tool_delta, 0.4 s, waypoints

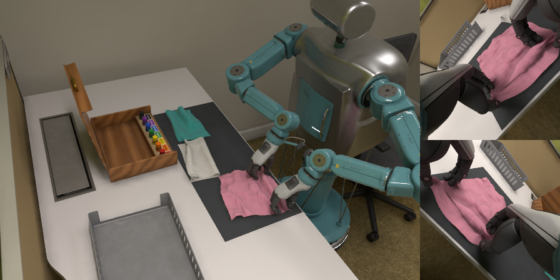R 235 934 916, 8 99 7, -85 11 -51, 28, tips 15 24 124, 21 70 125, 4 66 125. L 295 933 767, 10 99 1, 95 -10 30, 30, tips 15 -24 124, 21 -70 125, 4 -68 126. Base. Camera 955, 3 65 76, 100 -5 0

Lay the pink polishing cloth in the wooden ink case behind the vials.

R502492502500500500504t500498500i500501500m500505501 L501505501500500500503t500501500i500500500m500497499 B500500500
